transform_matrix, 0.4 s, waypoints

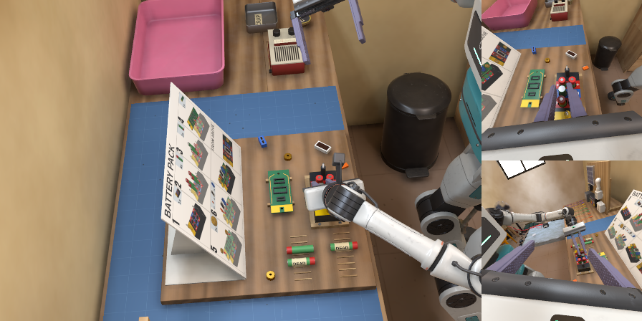R 455 -106 363, -12 90 -41, 90 -7 -42, 128. L 500 95 103, 11 -73 -67, -99 -15 0, 25. Base. Camera 606 1026 1266, 6 -66 -75, -100 1 -9
right matrix: 0.408 0.905 -0.120 0.455 0.420 -0.070 0.905 -0.106 0.810 -0.420 -0.409 0.363; gripper: 0.128
left matrix: 0.101 -0.989 0.107 0.500 -0.665 -0.147 -0.733 0.095 0.740 0.003 -0.672 0.103; gripper: 0.025
base: 0.000 0.000 0.000

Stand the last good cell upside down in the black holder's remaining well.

left matrix: -0.145 -0.963 0.227 0.505 -0.720 -0.055 -0.692 0.110 0.679 -0.264 -0.685 0.131
